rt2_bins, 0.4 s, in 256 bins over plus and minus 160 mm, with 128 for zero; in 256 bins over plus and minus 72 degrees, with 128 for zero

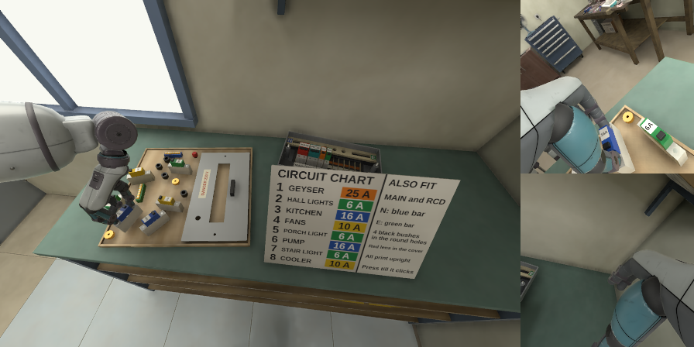R 470 -547 409, 0 0 -100, 87 -49 0, 119, tips 21 -14 152, 30 130 154, 6 130 155. L 453 429 90, 0 0 -100, 95 -32 0, 24, tips 22 -27 153, 22 -87 155, 9 -56 79. Base. Head 3 52. Camera 198 4 622, 62 3 -79, 5 -100 0

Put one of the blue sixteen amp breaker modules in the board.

0 128 128 128 128 128 128 0 128 128 128 128 128 128 128 128 128 149 93 181 128 128 161 236 128 128 128 128 128 128 128 128 128 128 128 128 128 128
